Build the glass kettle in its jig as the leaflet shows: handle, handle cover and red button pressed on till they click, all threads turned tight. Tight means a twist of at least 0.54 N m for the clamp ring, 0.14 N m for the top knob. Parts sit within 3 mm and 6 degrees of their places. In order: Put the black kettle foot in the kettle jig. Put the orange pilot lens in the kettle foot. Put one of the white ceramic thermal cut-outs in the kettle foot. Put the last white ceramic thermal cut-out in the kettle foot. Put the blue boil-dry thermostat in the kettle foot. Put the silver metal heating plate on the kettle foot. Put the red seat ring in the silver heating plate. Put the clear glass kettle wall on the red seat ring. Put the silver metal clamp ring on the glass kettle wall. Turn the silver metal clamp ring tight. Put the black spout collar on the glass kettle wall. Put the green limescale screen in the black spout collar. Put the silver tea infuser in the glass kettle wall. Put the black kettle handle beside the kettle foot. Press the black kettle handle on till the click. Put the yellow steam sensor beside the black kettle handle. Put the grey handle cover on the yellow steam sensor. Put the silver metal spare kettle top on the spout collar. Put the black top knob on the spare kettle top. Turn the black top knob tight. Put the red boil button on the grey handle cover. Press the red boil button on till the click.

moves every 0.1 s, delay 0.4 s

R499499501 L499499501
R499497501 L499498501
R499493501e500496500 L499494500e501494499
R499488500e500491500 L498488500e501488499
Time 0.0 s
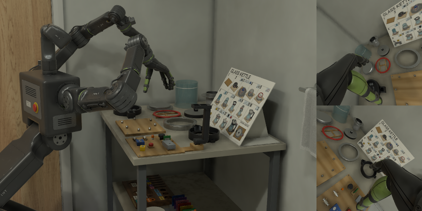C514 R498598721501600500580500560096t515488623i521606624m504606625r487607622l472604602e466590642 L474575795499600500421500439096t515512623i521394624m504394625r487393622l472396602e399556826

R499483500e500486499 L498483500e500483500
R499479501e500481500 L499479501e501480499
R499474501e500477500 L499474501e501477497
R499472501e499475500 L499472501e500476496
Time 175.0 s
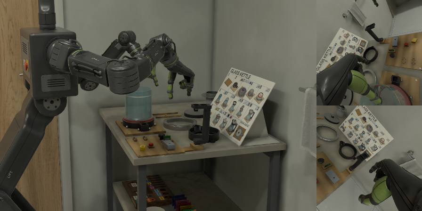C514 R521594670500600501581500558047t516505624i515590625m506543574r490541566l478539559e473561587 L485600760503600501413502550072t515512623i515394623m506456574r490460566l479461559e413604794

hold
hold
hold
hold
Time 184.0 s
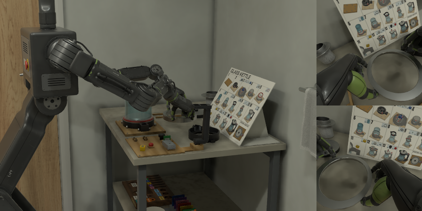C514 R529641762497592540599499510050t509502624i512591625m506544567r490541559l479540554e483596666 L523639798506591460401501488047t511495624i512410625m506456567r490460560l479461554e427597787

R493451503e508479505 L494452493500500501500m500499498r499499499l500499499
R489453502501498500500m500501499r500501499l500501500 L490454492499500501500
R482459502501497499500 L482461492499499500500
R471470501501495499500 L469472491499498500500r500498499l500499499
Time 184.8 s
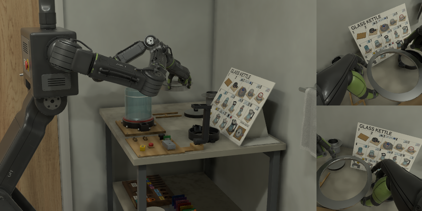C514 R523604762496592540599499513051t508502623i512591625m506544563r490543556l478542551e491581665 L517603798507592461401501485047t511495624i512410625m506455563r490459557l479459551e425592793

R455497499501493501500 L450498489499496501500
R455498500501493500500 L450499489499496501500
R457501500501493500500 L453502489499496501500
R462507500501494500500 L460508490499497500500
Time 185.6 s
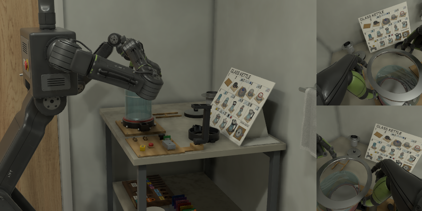C514 R488601760489592539596499529051t508502624i512591625m506545563r490543556l478542551e490585664 L476601794514592462405501468047t510495624i512410625m506455563r490457556l478458551e395609799

R496500502
hold
R496498502
R497499502501499501500 L500501494
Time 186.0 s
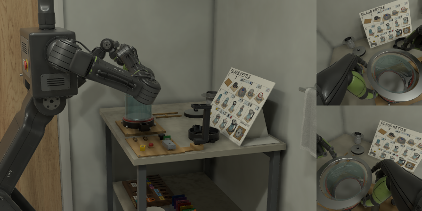C514 R483607759489592538595499532051t508502624i512591625m506545563r490543556l478542551e488589664 L470607793515592463406501466047t510495624i512410625m506455563r490457556l478458551e385614797

R497503503 L501505494499502501500
R497506503501499502500e499501500 L501507494499502502500
R497506502 L501507494
R497505502 L500507493
R497505502 L500507493
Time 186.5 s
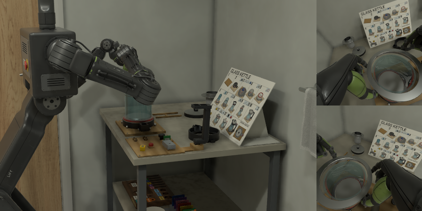C514 R483608759488592538595499532051t508502624i512591625m506545563r490543556l478542551e488589664 L470607793515592463406501466047t510495624i512410625m506455563r490457556l478458551e384614797

R497504502 L500504494
hold
hold
hold
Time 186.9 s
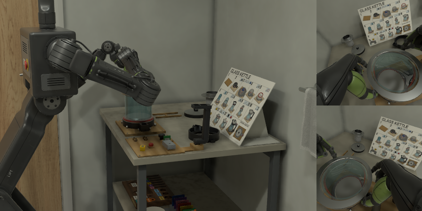C514 R483611759486591538595501532051t508502624i512591625m506545563r490543556l478542551e487590663 L470610793513592462406499466047t510495624i512410625m506455563r490457556l478458551e383615796

R497505502 L501507493
R497513502 L501515493
R497522503 L500524493
R497528503 L500530493
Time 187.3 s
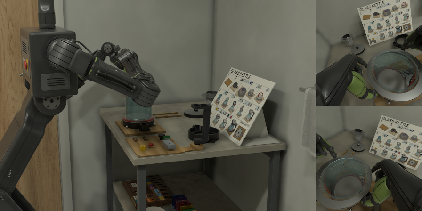C514 R483613759486591538595501532051t508502624i512591625m506545563r490543556l478542551e487591663 L470611794513592462406499466047t510495624i512410625m506455563r490457556l478458551e382615795

R497533503e493514495 L500534493
R497534503e493513496 L500535493
R497532503 L501534493
R497529503 L501532492
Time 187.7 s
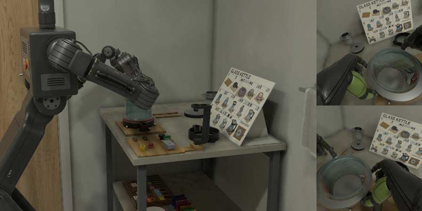C514 R483618759487592538595501532051t508502624i512591625m506545563r490543556l478542551e486594661 L470617794513592462406499466047t510495624i512410625m506455563r490457556l478458551e380617793

R496523503 L500525492
R496515503 L500517493
R497506503 L501508493
R497500503
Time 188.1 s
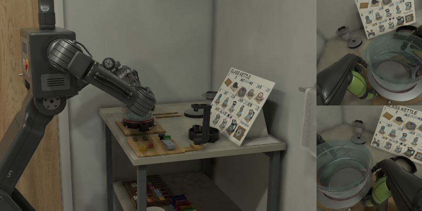C514 R483633759487592538595501532051t508502624i512591625m506545563r490543556l478542551e483600659 L470632794513592462406499466047t511495624i512410625m506455563r490457556l478458551e374621788

hold
hold
R496499504 L500501493
R496500504 L500503493
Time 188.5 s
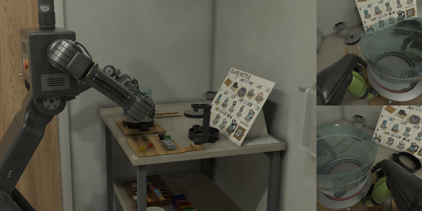C514 R483641759487592538595501532051t508502624i512591625m506545563r490543556l478542551e480603658 L470640794513592463406499466047t511495624i512410625m506455563r490457556l478458551e372623786

R496501504 L500504494e502503494
R498501502502499500500 L500503495499502499500e501503495
R501501492503499500500 L495501505497501498500
R506500484504498500500e504499478 L488499515496500498500
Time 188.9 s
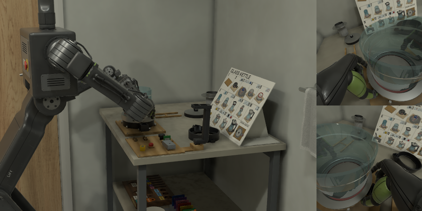C514 R483642759487592538595501532051t508502623i512591625m506545563r490543556l478542551e480603658 L470641794513592463406499466047t511495624i512410625m506455563r490457556l478458551e372623786

R514500487505496500500e507495478 L481499513496497498500t503496500i502506500
R520500496505494501500t501494500i500507500m500499512r500497510l501497509 L478499503496495498500t501507500i500492500m500503509r500504507l501503506
R523500502505493502500i500508500 L476499495495493498500r500503509l501503508
R520499504505494502500l501498507 L480499493495494498500i500493500m500502508
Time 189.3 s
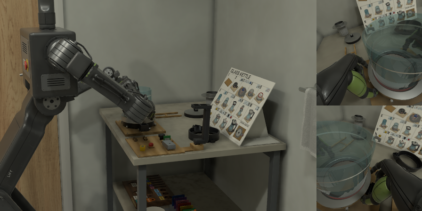C514 R484643757486591540594500533041t512508624i514584626m506545563r490543556l478542551e480604655 L468642796514591460406500466039t514490625i514416626m506455563r490457556l478458551e371623785

R511499502r500500502 L489500495m500498505r500499504l500500504
Rr500500501 L497499498r500500502
Lr500500501
R500499499500500500500 L499499499500500500500r500500501
